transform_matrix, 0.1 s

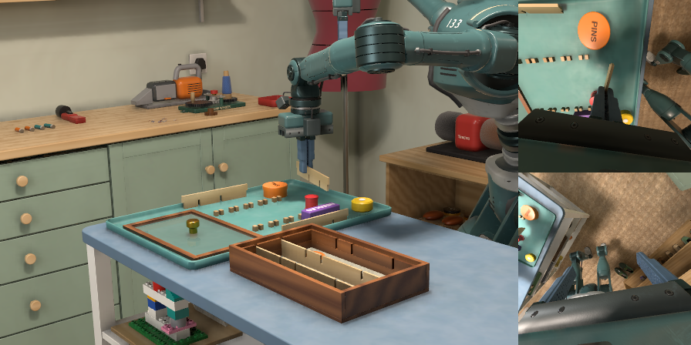R 356 -217 322, 0 0 -100, 0 -100 0, 110. L 447 143 87, 1 0 -100, -91 -41 -1, 3. Base. Camera 412 1850 495, 8 -97 -24, -100 -7 -3
right matrix: 1.000 0.000 0.000 0.356 0.000 -1.000 0.001 -0.217 0.000 -0.001 -1.000 0.322; gripper: 0.110
left matrix: 0.407 -0.913 0.008 0.447 -0.914 -0.407 -0.002 0.143 0.005 -0.007 -1.000 0.087; gripper: 0.003
base: 0.000 0.000 0.000

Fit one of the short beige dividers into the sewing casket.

right matrix: 1.000 0.000 0.000 0.356 0.000 -1.000 0.000 -0.217 0.000 0.000 -1.000 0.322
left matrix: 0.208 -0.978 0.004 0.444 -0.978 -0.208 0.004 0.204 -0.003 -0.005 -1.000 0.087; gripper: 0.000
